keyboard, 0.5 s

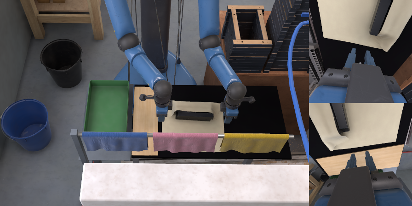R 49 1467 844, 0 100 0, -1 0 -100, 30. L 356 1468 837, 0 100 0, 1 0 100, 30. Base. Camera 1542, 1 85 53, 100 -1 0

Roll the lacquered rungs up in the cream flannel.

R> a1 r1 s1 L> a6 r1 s2
